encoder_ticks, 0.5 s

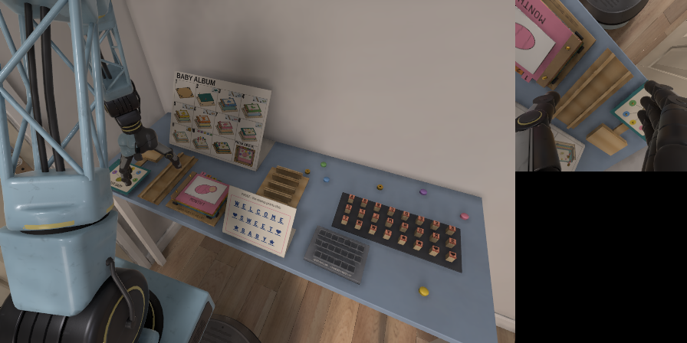R joints -13 33 26 121 -27 32 -67, 514 307 891, 0 -1 -100, -58 81 0, 145, tips 0 -86 176, 30 83 178, 0 82 178, -30 83 178. Torso joints 506. Base. Camera 51 -281 1540, 63 26 -73, 34 -94 -4
1901,2428,2339,3423,1740,2409,1281,145,0,-86,176,30,83,178,0,82,178,-30,83,178,506,0,0,2048

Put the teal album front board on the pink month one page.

1848,2513,2439,3306,1645,2499,992,142,0,-84,176,30,82,178,0,81,178,-30,82,178,507,0,0,2048
